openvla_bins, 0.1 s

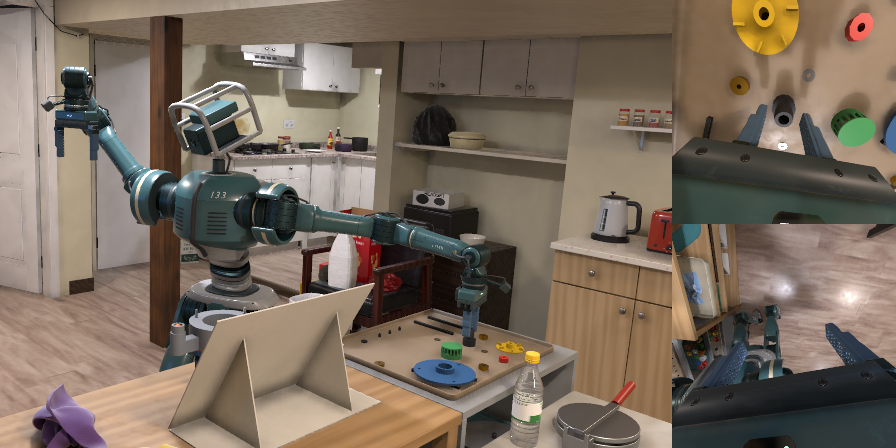R -723 -194 1886, -5 98 18, -91 -12 39, 110. L 369 291 1864, -5 98 18, -51 13 -85, 46. Base. Camera 652, 5 -98 -18

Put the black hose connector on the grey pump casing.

128 128 128 128 128 128 255 128 130 128 128 128 128 108 128 128 128
